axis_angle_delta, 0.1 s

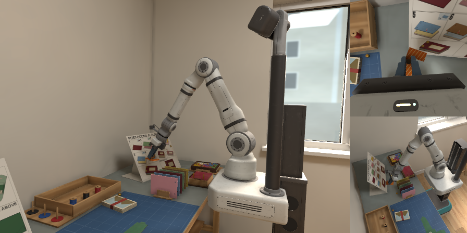R 574 -74 970, 51 -1 -86, -4 -100 -1, 12. Camera -40 1089 1277, 37 -93 -6, -93 -37 3

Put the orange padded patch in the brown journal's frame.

position: -2.1 -2.9 0.8; rotation: -0.04 0.02 -1.00 11.5; gripper: 0.0
